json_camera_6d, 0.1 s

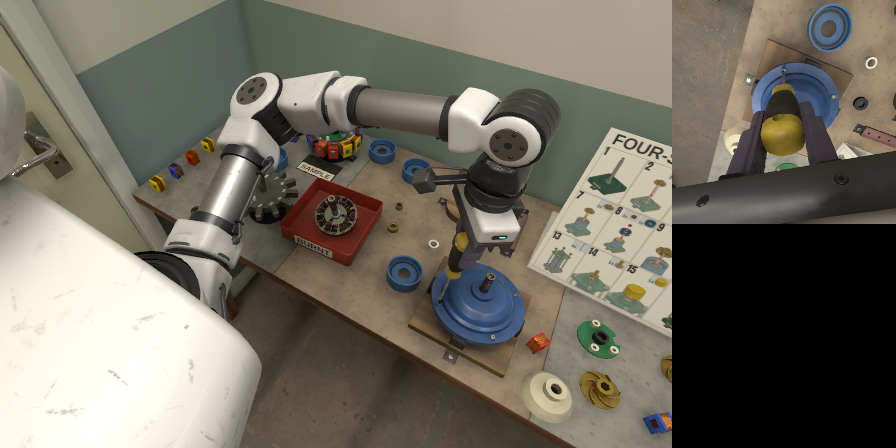R 194 41 574, 0 63 77, -5 -77 63, 30. Base. Camera 1499, -1 -63 -77
{"arm": {"position": [0.194, 0.041, 0.574], "rotation": [-0.999, 0.034, -0.031, -0.046, -0.772, 0.634], "gripper": 0.030}, "base": [0.000, 0.000, 0.000]}

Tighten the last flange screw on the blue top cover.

{"arm": {"position": [0.194, 0.038, 0.571], "rotation": [-0.905, 0.326, -0.272, -0.425, -0.698, 0.576], "gripper": 0.020}, "base": [0.000, 0.000, 0.000]}
